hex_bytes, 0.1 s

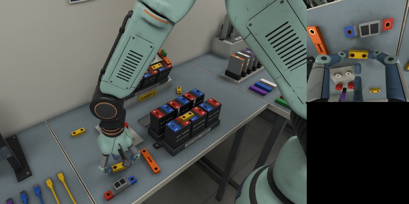R -113 556 412, -3 100 6, -100 -3 5, 40, tips 0 -32 146, 26 19 146, -17 10 143. Base. Camera 584, -1 62 79, 100 1 0

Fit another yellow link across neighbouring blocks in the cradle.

7C77DC7017FE8007F2D3080080080080080080080D7F97FF800800800
